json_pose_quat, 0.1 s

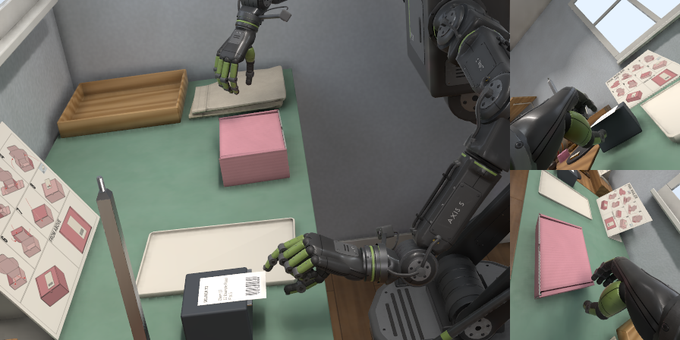R 517 -148 932, 7 -7 -100, 62 79 -1, 43, tips 15 18 124, 21 76 125, 4 76 126, -12 77 122, -27 78 109. L 457 604 864, 87 1 -50, -50 2 -87, 25, tips 15 -20 125, 16 -76 126, 6 -44 75, -10 -40 66, -22 -39 60. Base. Camera 416 1632 1598, 5 -89 -46, -99 1 -14
{"right": {"position": [0.517, -0.148, 0.932], "rotation": [0.043, 0.326, 0.944, -0.021], "gripper": 0.043, "thumb": [0.015, 0.018, 0.124], "index": [0.021, 0.076, 0.125], "middle": [0.004, 0.076, 0.126], "ring": [-0.012, 0.077, 0.122], "little": [-0.027, 0.078, 0.109]}, "left": {"position": [0.457, 0.604, 0.864], "rotation": [0.359, -0.608, 0.617, -0.348], "gripper": 0.025, "thumb": [0.015, -0.020, 0.125], "index": [0.016, -0.076, 0.126], "middle": [0.006, -0.044, 0.075], "ring": [-0.010, -0.040, 0.066], "little": [-0.022, -0.039, 0.060]}, "base": [0.000, 0.000, 0.000]}

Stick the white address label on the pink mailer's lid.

{"right": {"position": [0.517, -0.149, 0.932], "rotation": [0.043, 0.326, 0.944, -0.020], "index": [0.021, 0.076, 0.126], "little": [-0.027, 0.079, 0.109]}, "left": {"position": [0.478, 0.603, 0.863], "rotation": [0.359, -0.609, 0.617, -0.345], "gripper": 0.022, "thumb": [0.015, -0.023, 0.124], "index": [0.016, -0.070, 0.125], "middle": [0.006, -0.044, 0.073], "ring": [-0.010, -0.040, 0.065], "little": [-0.021, -0.039, 0.059]}}
